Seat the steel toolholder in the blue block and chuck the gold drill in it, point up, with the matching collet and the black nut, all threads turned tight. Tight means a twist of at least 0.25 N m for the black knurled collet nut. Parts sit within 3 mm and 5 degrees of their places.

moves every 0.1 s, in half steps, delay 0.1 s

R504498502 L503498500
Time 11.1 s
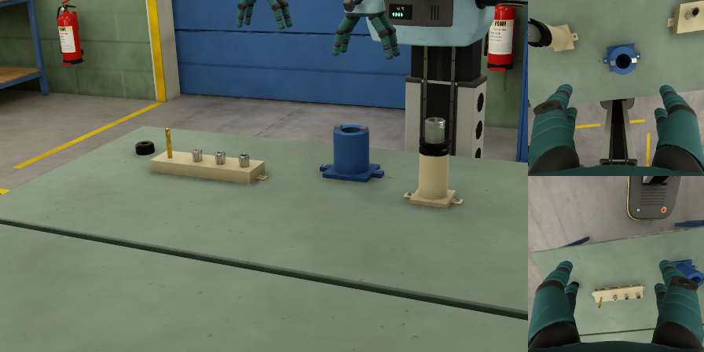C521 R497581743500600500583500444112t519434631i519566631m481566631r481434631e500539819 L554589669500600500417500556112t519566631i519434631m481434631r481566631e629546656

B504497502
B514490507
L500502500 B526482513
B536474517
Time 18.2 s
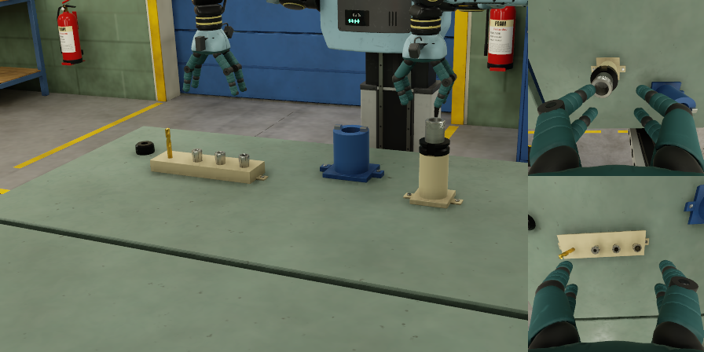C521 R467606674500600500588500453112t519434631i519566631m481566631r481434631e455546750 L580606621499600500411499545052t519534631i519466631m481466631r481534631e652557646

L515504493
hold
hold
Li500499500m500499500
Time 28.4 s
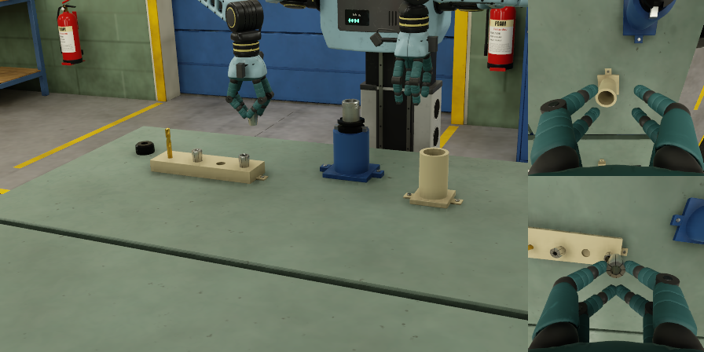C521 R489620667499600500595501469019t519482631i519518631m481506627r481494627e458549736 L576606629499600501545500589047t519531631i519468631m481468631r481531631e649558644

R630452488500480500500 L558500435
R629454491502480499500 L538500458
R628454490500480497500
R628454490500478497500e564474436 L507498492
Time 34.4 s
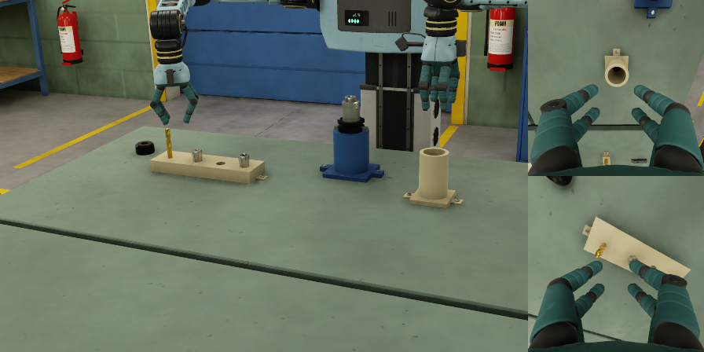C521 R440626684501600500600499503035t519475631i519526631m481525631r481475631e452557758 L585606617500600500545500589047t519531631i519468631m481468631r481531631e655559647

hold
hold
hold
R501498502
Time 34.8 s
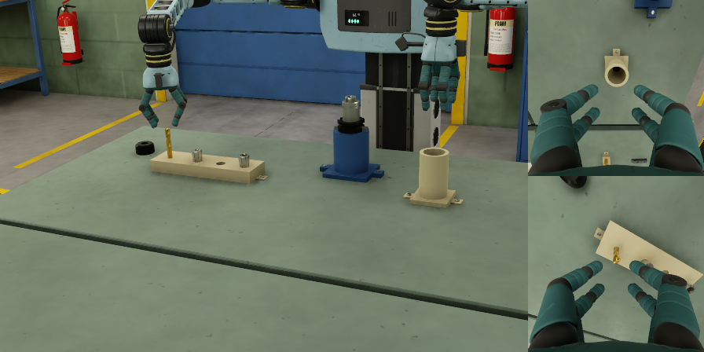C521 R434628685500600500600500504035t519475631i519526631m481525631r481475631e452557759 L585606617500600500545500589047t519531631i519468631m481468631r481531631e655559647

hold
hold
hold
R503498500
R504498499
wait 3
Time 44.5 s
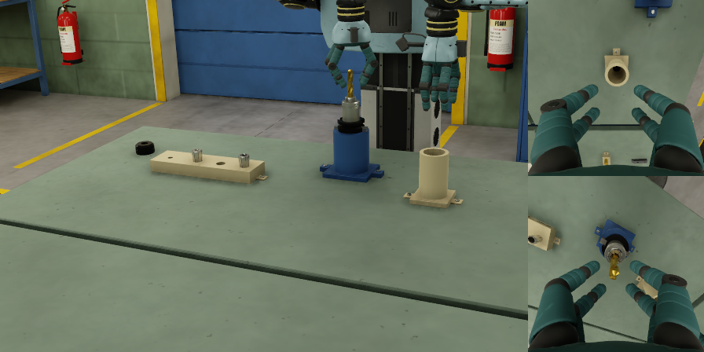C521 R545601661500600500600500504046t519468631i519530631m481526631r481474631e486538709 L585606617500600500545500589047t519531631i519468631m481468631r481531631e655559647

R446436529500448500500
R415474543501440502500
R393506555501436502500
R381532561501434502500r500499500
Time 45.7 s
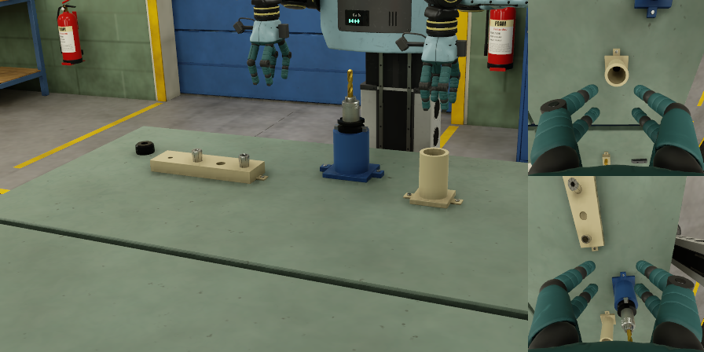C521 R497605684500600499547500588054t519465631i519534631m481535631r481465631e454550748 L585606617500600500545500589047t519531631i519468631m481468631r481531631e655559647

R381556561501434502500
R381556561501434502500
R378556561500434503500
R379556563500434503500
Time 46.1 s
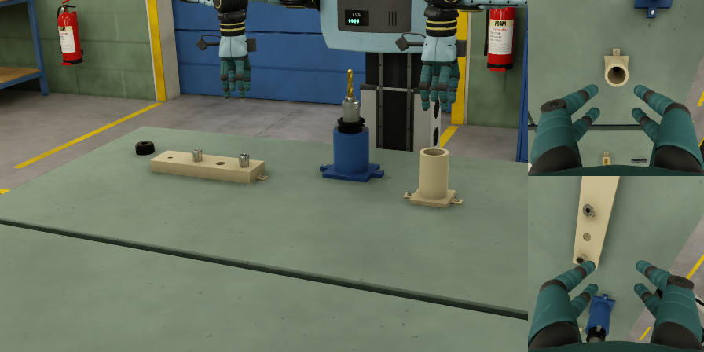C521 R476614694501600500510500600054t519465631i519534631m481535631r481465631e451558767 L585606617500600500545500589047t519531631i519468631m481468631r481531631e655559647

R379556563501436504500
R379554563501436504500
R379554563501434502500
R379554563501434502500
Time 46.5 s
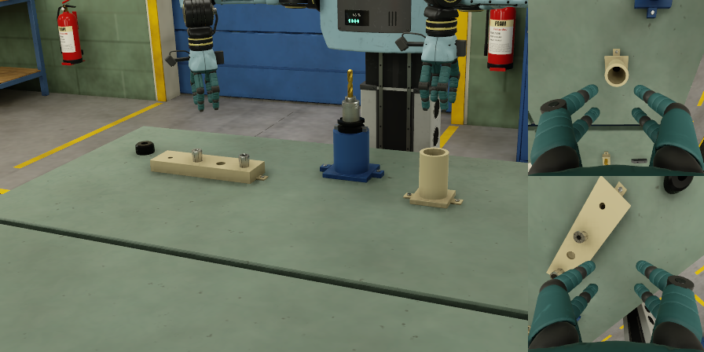C521 R456624704501600500472500596054t519465631i519534631m481535631r481465631e453562781 L585606617500600500545500589047t519531631i519468631m481468631r481531631e655559647

R379556563500434503500
R381556561500434503500
R381556561500434503500
R384552559500434503500
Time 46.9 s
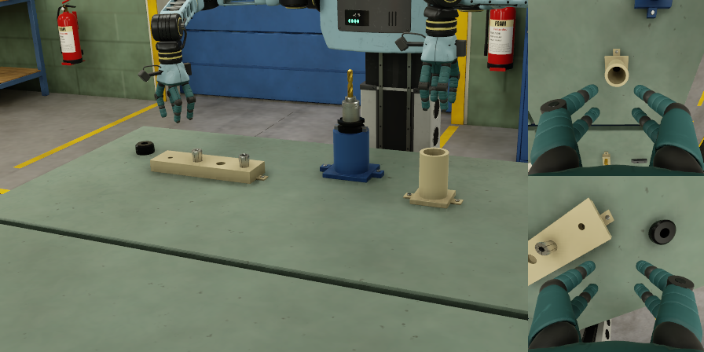C521 R435633714501600500437501578054t519465631i519534631m481535631r481465631e455564787 L585606617500600500545500589047t519531631i519468631m481468631r481531631e655559647

R391548556500436503500
R413540547500444503500
R436530534501454504500
R463516521501470504500
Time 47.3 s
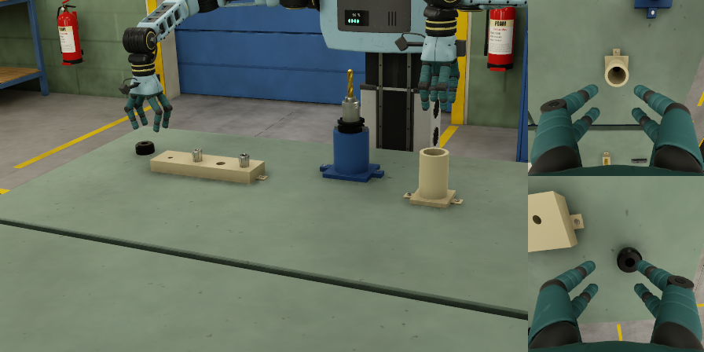C521 R417641723501600500413501550054t519465631i519534631m481535631r481465631e455565786 L585606617500600500545500589047t519531631i519468631m481468631r481531631e655559647

R483508511
hold
hold
hold
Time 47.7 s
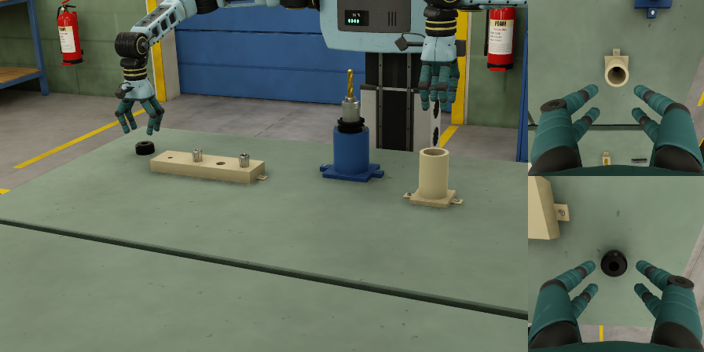C521 R412644726500600500407500538054t519465631i519534631m481535631r481465631e455565785 L585606617500600500545500589047t519531631i519468631m481468631r481531631e655559647

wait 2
R504496499
hold
R504496499
hold
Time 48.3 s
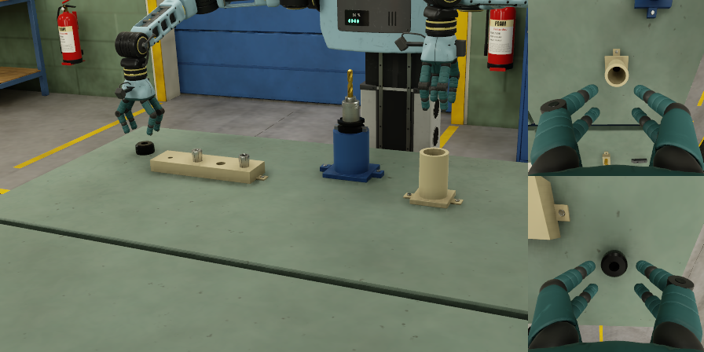C521 R412644725500600500408499538054t519465631i519534631m481535631r481465631e455565785 L585606617500600500545500589047t519531631i519468631m481468631r481531631e655559647

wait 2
R506514501
R508532501
R508552501
R506562501
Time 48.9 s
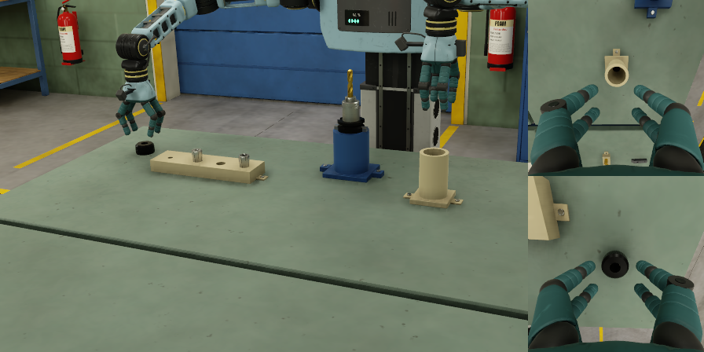C521 R412646725500600500408499538054t519465631i519534631m481535631r481465631e454566785 L585606617500600500545500589047t519531631i519468631m481468631r481531631e655559647

R504558502
R502546503
R501526502
hold
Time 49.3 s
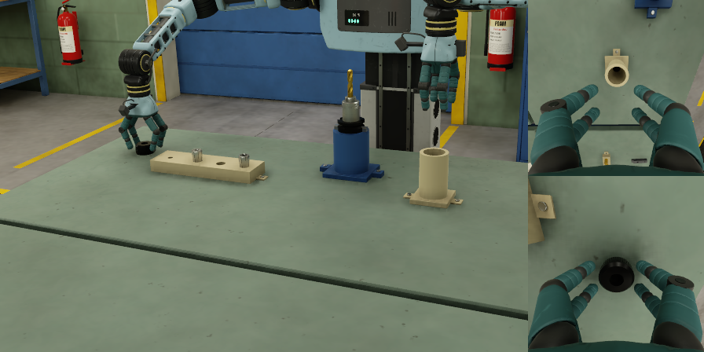C521 R413656725500600500408500538054t519465631i519534631m481535631r481465631e454568781 L585606617500600500545500589047t519531631i519468631m481468631r481531631e655559647

hold
hold
R501500502499502498500t500506500i500494500m500494500r500506500
Rt500512500i500488500m500488500r500512500
Rt500512500i500488500m500488500r500512500
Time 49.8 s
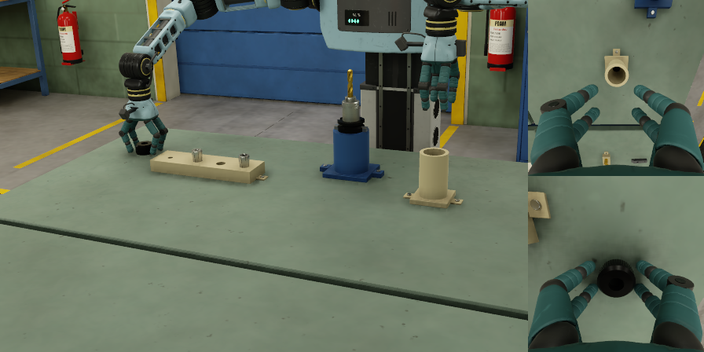C521 R413657725500600500408500538052t519466631i519534631m481534631r481466631e454568781 L585606617500600500545500589047t519531631i519468631m481468631r481531631e655559647

Rt500511500i500488500m500488500r500512500
Rt500507498i500489497m500489497r500511497
Rt500518492i500471487m500472488r500528488
Rt500526488i500460478m500461479r500538479
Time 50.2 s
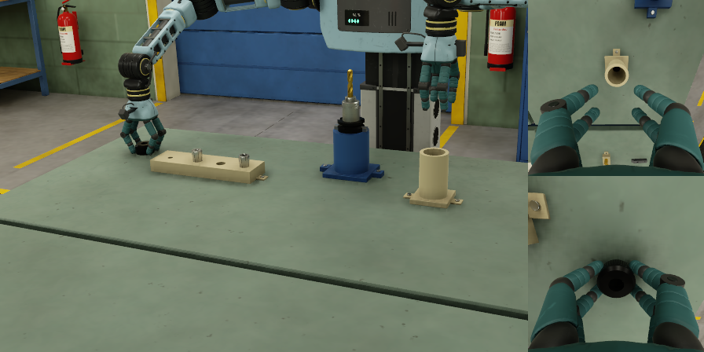C521 R413657725500600500408500539033t519476632i519525632m481525632r481476632e454568781 L585606617500600500545500589047t519531631i519468631m481468631r481531631e655559647

Rt500520491i500468484m500469485r500531485
Rt499520492i500468484m500469485r500531485
R503492500i500467484m500468485
R506476501500496500500m500468484
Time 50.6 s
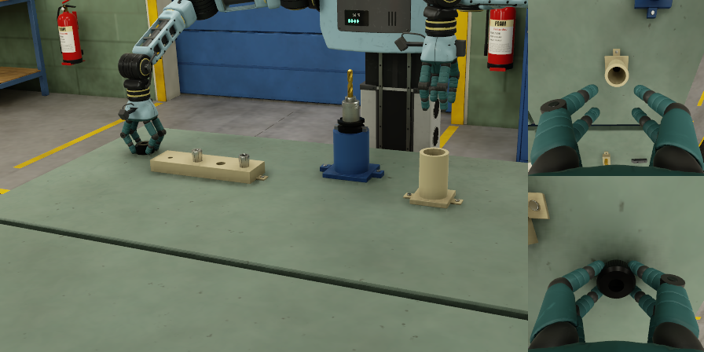C521 R413658725500600500408500539030t519478630i519523631m481523631r481478631e454568781 L585606617500600500545500589047t519531631i519468631m481468631r481531631e655559647

R509458498500490500500
R530436490500474500500
R553422477500458500500
R580420466500446500500t499522492i500465482m500466483r500534483
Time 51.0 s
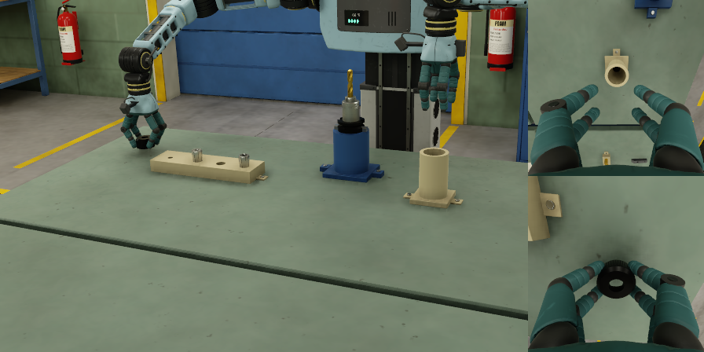C521 R414652725500600500406501533030t519478630i519523631m481523631r481478631e454567783 L585606617500600500545500589047t519531631i519468631m481468631r481531631e655559647

R598424457500442500500t499525489i500461478m500462479r500538479
R609432451500440500500t499527487i500458474m500458475r500541475
R613438451500440500500t499529486i500456472m500457473r500543473
R616440451500440500500m500457472
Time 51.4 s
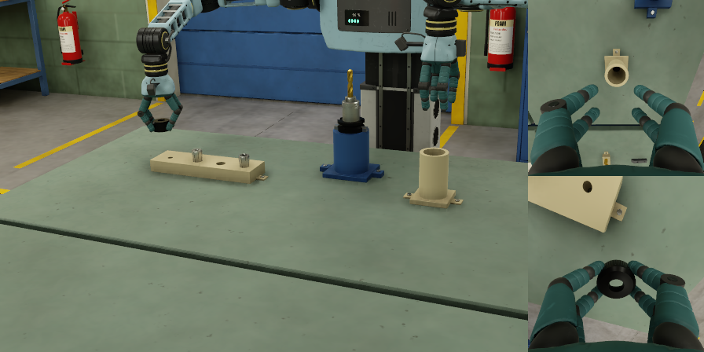C521 R429639718500600500400500501029t519478630i519523631m481523631r481478631e456565788 L585606617500600500545500589047t519531631i519468631m481468631r481531631e655559647

R616440451502440499500
R618442450502440499500
R617442448502440499500
R617442448500440497500e486488445 Le497500500
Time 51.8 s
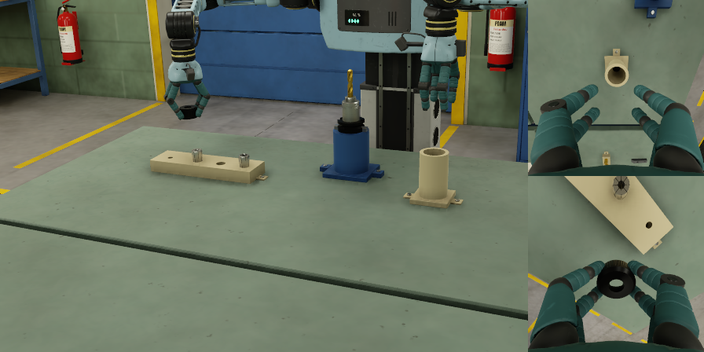C521 R448629709499600500406499467029t519478630i519523631m481523631r481478631e455564785 L585606617500600500545500589047t519531631i519468631m481468631r481531631e655559647

R618442450500440497500e485486438
R616442451499442498500e488482429
R618442450499440498500e489480417
R616442451500440500500e494474406
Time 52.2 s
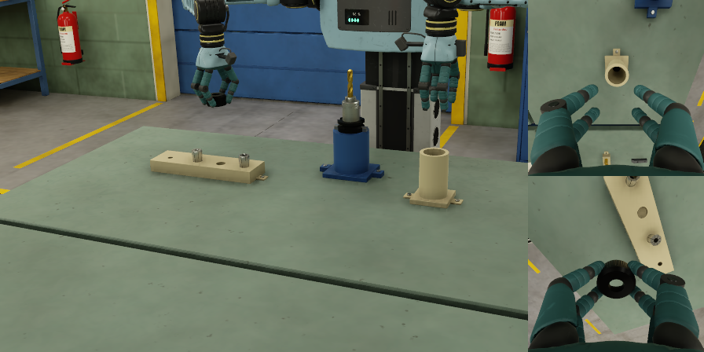C521 R465621702500600500420500440029t519478630i519523631m481523631r481478631e452562776 L585606617500600500545500589047t519531631i519468631m481468631r481531631e655559647

R618442450502440499500
R616442451502442499500
R616442451500440497500
R616440451499440498500
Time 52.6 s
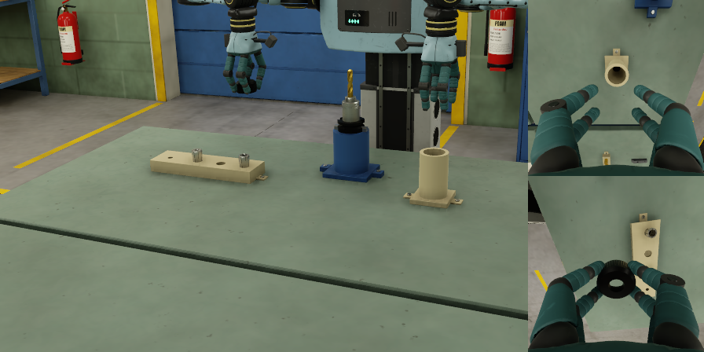C521 R487610692499600500449500414029t519478630i519523631m481523631r481478631e452558759 L585606617500600500545500589047t519531631i519468631m481468631r481531631e655559647

R618442450499440498500
R619442451499440498500
R618442450499440498500
R616442451500440497500e561462395
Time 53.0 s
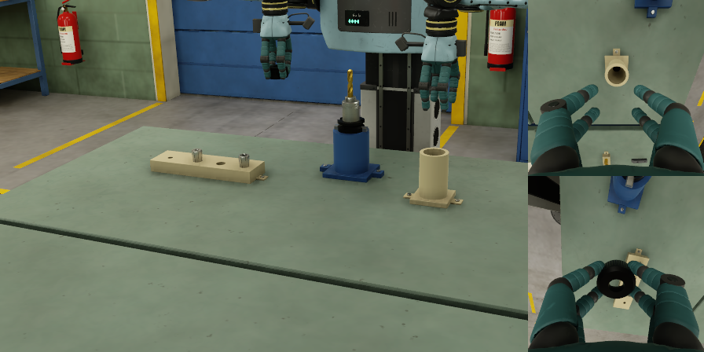C521 R504601684499600500478500402029t519478630i519523631m481523631r481478631e456553740 L585606617500600500545500589047t519531631i519468631m481468631r481531631e655559647

R616442451500442497500
R617444453499442498500
R617450453499440498500
R610468456499440498500
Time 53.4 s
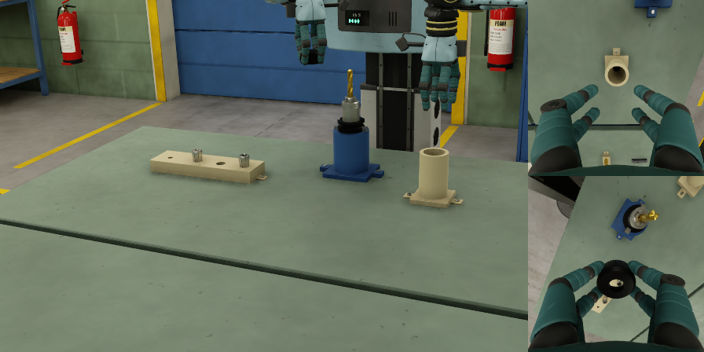C521 R526591674500600500517500401029t519478630i519523631m481523631r481478631e468546722 L585606617500600500545500589047t519531631i519468631m481468631r481531631e655559647

R598490460499442498500
R569514472499448498500t499528487
R541528484499458498500
R518524494499474498500
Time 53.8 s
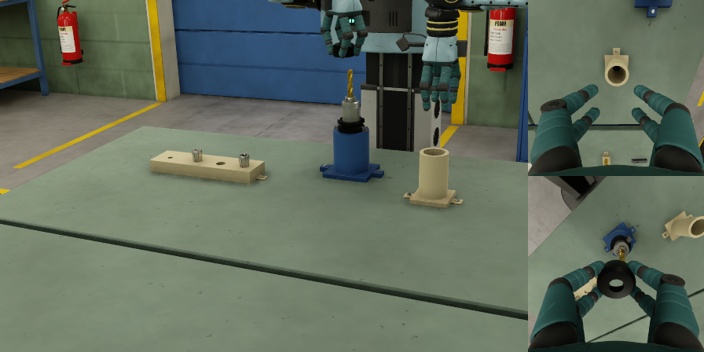C521 R542587667500600501546501411029t519478630i519523631m481523631r481478631e481545710 L585606617500600500545500589047t519531631i519468631m481468631r481531631e655559647

hold
R501504502
hold
hold
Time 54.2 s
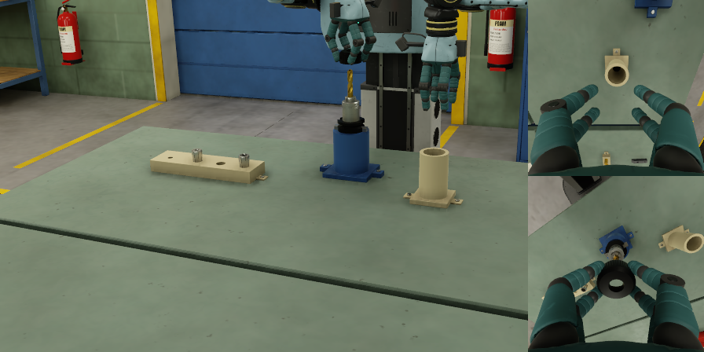C521 R545591665500600500559500419029t519478630i519523631m481523631r481478631e483547708 L585606617500600500545500589047t519531631i519468631m481468631r481531631e655559647

hold
R498498504
R498502504500498500500
R498516504500492500500
R496534505500486500500
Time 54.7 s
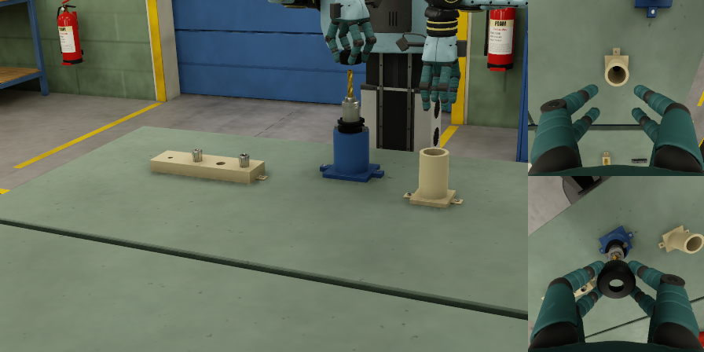C521 R545591665500600500559500419029t519478630i519523631m481523631r481478631e483547708 L585606617500600500545500589047t519531631i519468631m481468631r481531631e655559647

R495554504498480501500
R497568502497478500500
R500576503499478498500
R500576503500480500500
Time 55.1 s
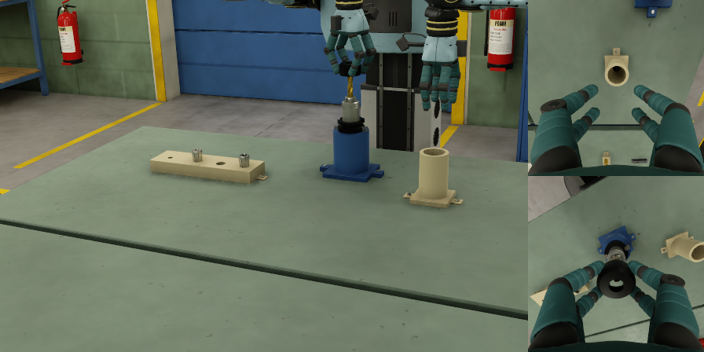C521 R545599666500600500567500426029t519478630i519523631m481523631r481478631e481551708 L585606617500600500545500589047t519531631i519468631m481468631r481531631e655559647

R500564503500486500500
R501550504e499518498
R499536506500496500500
R498524504
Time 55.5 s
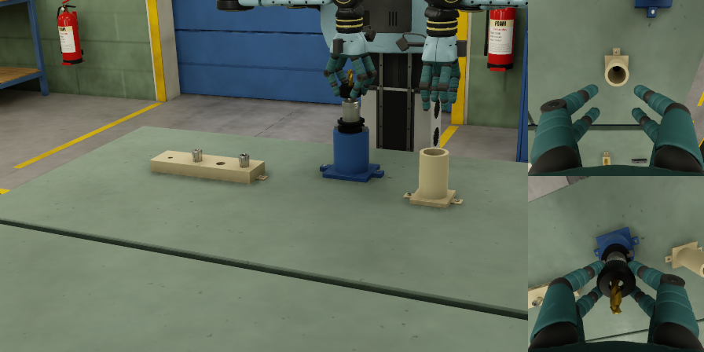C521 R545611665500600500574500432029t519478630i519523631m481523631r481478631e481557708 L585606617500600500545500589047t519531631i519468631m481468631r481531631e655559647

R498514504i501456471m501457472r501543472
R500506503
hold
hold
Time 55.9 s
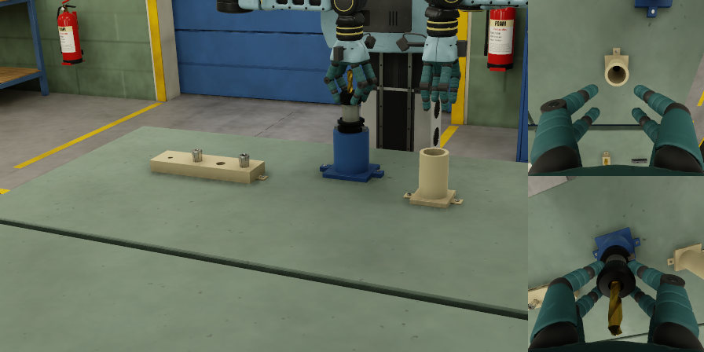C521 R545614665500600500574500433029t519478630i519523631m481522630r481478631e481557708 L585606617500600500545500589047t519531631i519468631m481468631r481531631e655559647

R498502504500522500500
R500502503500548500500 L500498503
R500502503500584500500
R500502503500610500500
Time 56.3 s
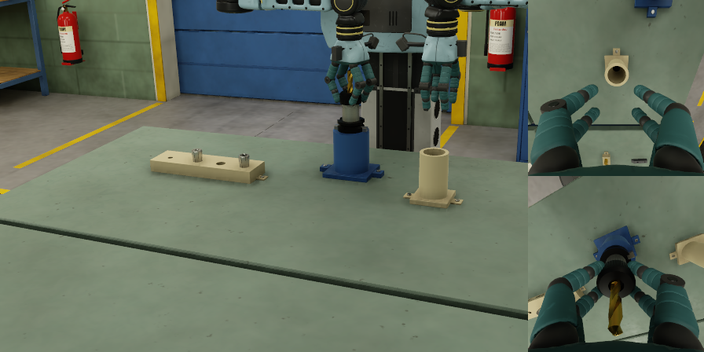C521 R545615665500600500562500422029t519478630i519523630m481522630r481478631e481557708 L585606617500600500545500589047t519531631i519468631m481468631r481531631e655559647

R500502503500628500500
R500502503500634497500
R500502503500636497500
R500502503499636498500t499527488i501456471m501457472r501543472
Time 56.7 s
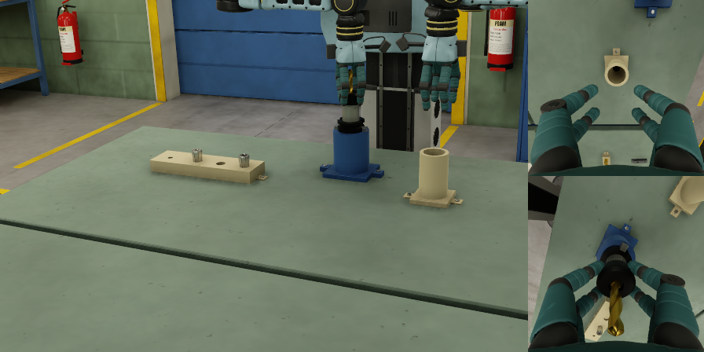C521 R545615666500600500494500400029t519478630i519523630m481522630r481478631e481557707 L585606617500600500545500589047t519531631i519468631m481468631r481531631e655559647

R500502503500636500500e504488499
R501502502500638500500
R500502500500638500500
R498502501499638498500
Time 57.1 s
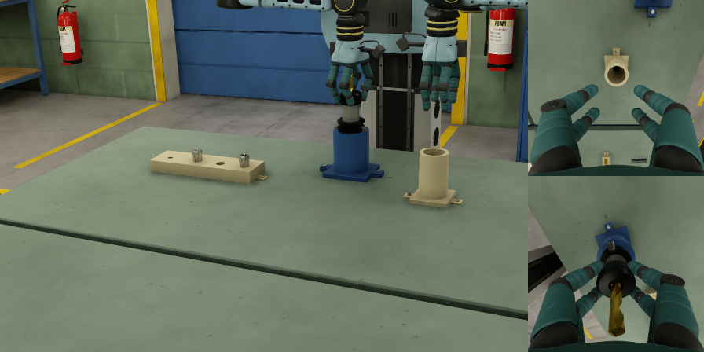C521 R545615666500600500424500435029t519478630i519523630m481522630r481478631e481555708 L585606617500600500545500589047t519531631i519468631m481468631r481531631e655560647

R498502501499636498500
R498502501499636498500
R498502501500636500500
R498502501500638500500
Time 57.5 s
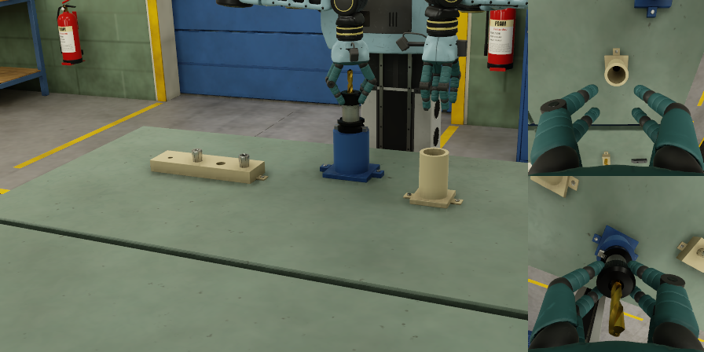C521 R545615666500600500400500509029t519478630i519523630m481522630r481478631e481554708 L585606617500600500545500589047t519531631i519468631m481468631r481531631e655560647

R498502501500638500500i501457471m501457472r501543472
R498502501499636498500i501457471m501457472r501543472
R498502501499636498500i501457471m501457472r501543472
R498502501500636500500i501457472m501457472r501543472e503484500
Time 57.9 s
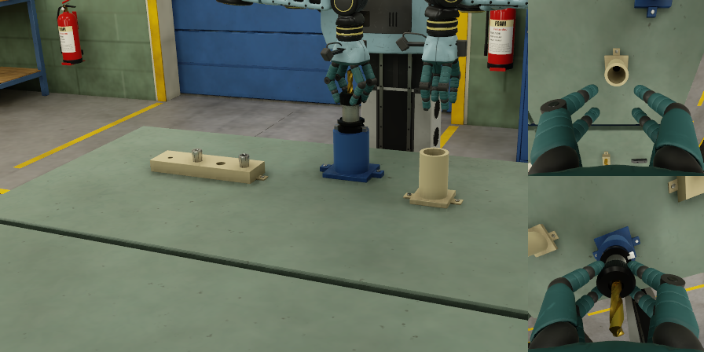C521 R545615665500600500437500577029t519478630i519523630m481522630r481478631e482553708 L585606617500600500545500589047t519531631i519468631m481468631r481531631e655560647

R498502501500638500500i501457472m501457472r501543472
R497502502500638500500i501457472m501457472r501543472
R497502502500638500500i501457471m501457472r501543472
R497502502500636500500i501457472m501457472r501543472
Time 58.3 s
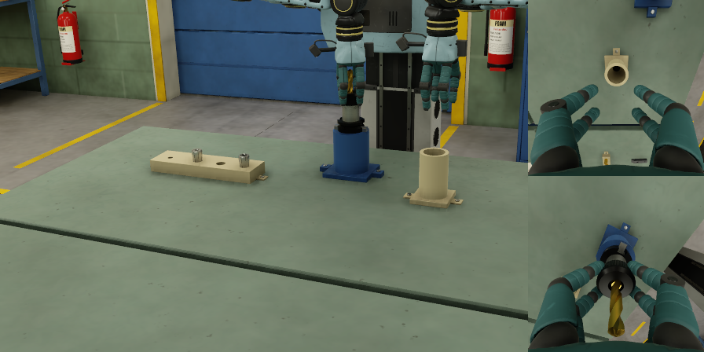C521 R545615665500600500512500599029t519478630i519522630m481522630r481478631e482550708 L585606617500600500545500589047t519531631i519468631m481468631r481531631e655559647

R497502502500636500500i501457472m501457472r501543472
R497502502500636500500i501457472m501457472r501543472
R497502502500638500500i501457472m501457472r501543472
R497502502500638500500i501457472m501457472r501543472
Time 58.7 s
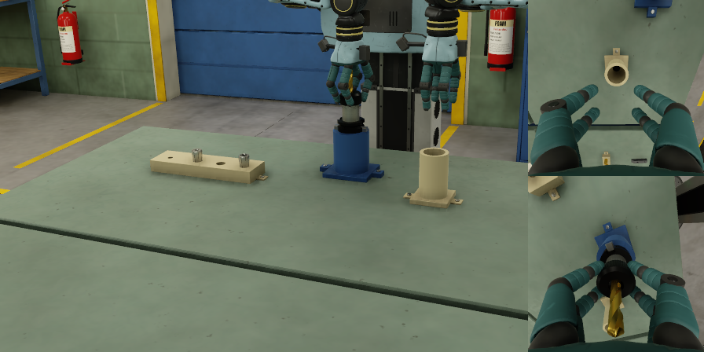C521 R545615665500600500579500561029t519478630i519523630m481522630r481478631e482548708 L585606617500600500545500589047t519531631i519468631m481468631r481531631e655559647

R498502504500636500500i501457472m501457472r501543472
R498502504502630499500i501457472m501457472r501543472e510480500
R498502504502592499500i501457472m501457472r501543472
R498502504500550500500i501457472m501457472r501543472
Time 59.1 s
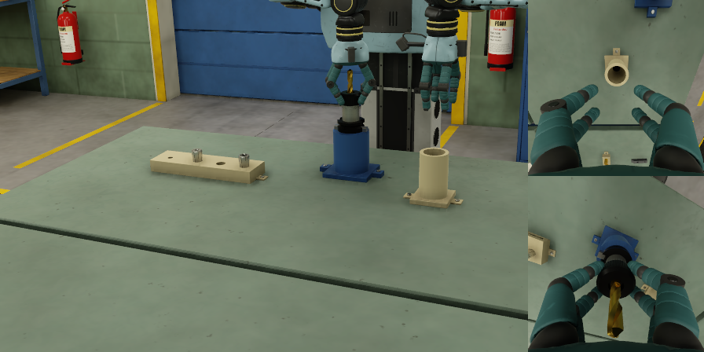C521 R545615665500600500599500488029t519478630i519523630m481522630r481478631e483546709 L585606617500600500545500589047t519531631i519468631m481468631r481531631e655559647

Ri501457472m502457472r502543472
R498502504500506500500i502457472m502457472r502543472
Ri502457472m502457472r502543472
Ri502457472m502457472r502543472
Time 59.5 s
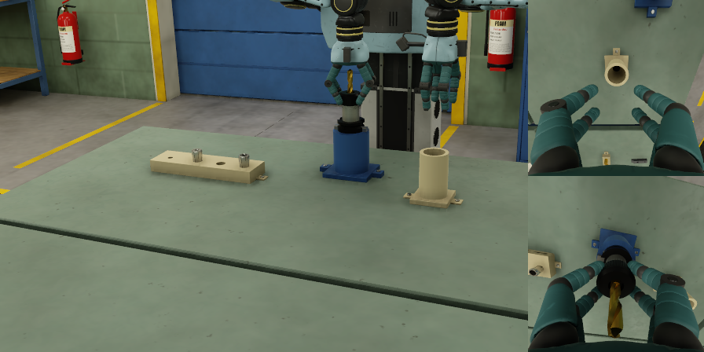C521 R545615665500600499597500475029t519478630i519523630m481522630r481478631e483544709 L585606617500600500545500589047t519531631i519468631m481468631r481531631e655559647

Rt499514495i501475489m501475489r501525489
R498502504500498500500t500499500i500499500m500499500r500499500
R498502504500494500500t500498500i500502500m500502500r500498500
R498502504500488500500t500496500i500504500m500504500r500496500
R498502504500464500500t500490501i500509500m500510500r500490500
R498500504500424500500t499489501i500510500m500511500r500489500
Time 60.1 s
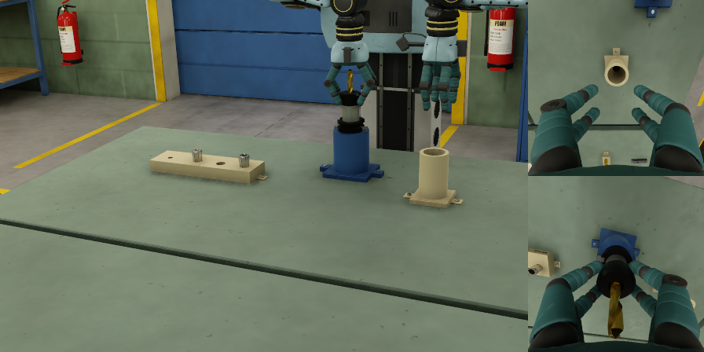C521 R545615666500600499598500478035t519475630i519526631m481526631r481475631e483544709 L585606617500600500545500589047t519531631i519468631m481468631r481531631e655559647

R500498503500390500500t499493501r500492500
R500498503500370500500i500503500m500503500r500497500
R500498503500364500500
R500500503498362501500
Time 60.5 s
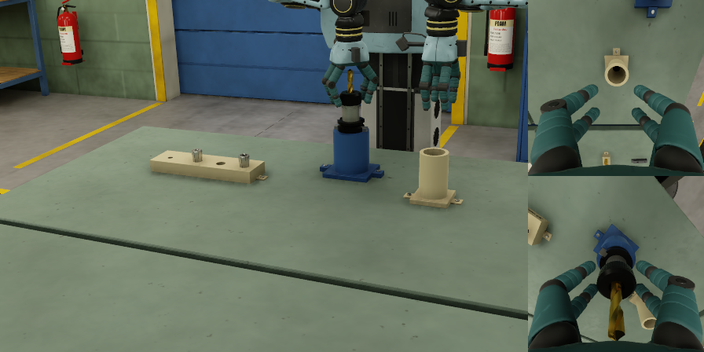C521 R545615666500600500597500522053t519465631i519534631m481535631r481465631e482547709 L585606617500600500545500589047t519531631i519468631m481468631r481531631e655559647

R498500501498362501500
R500500503498362501500
R500500503500364500500
R500498503500364500500
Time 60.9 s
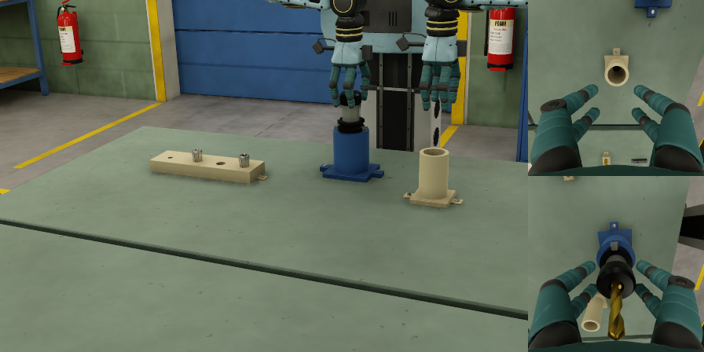C521 R545615666500600500541500591053t518465631i519535631m481535631r481465631e482550708 L585606617500600500545500589047t519531631i519468631m481468631r481531631e655559647

R500498503500362500500
R500498503498362501500
R500498503498362501500
R500498503498362501500
